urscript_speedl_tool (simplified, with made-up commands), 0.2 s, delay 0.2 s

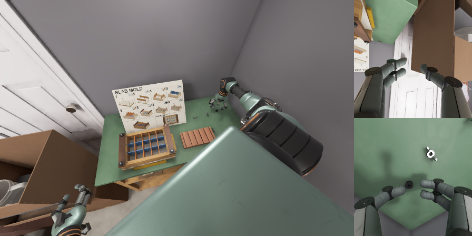R 305 687 606, -3 100 2, -91 -3 41, 26, tips 0 -22 130, 12 20 130, -12 21 130. L -405 544 38, -57 42 70, -77 2 -64, 28, tips 0 23 145, 12 -22 146, -12 -22 146. Base. Camera 1586, 0 80 60, 100 0 0

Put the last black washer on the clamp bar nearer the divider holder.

right: speedl(in_tool([-0.010, -0.004, 0.013, 0.00, -0.01, 0.06]), a=5)
right: rq_move(203)
right: set_thumb([0.000, 0.000, 0.000])
right: set_index([0.000, 0.000, 0.000])
right: set_middle([0.000, 0.000, 0.000])
left: speedl(in_tool([0.000, 0.000, 0.000, 0.00, 0.00, 0.00]), a=5)
left: rq_move(199)
left: set_thumb([0.000, 0.000, 0.000])
left: set_index([0.000, 0.000, 0.000])
left: set_middle([0.000, 0.000, 0.000])
set_base([0.000, 0.000, 0.00])
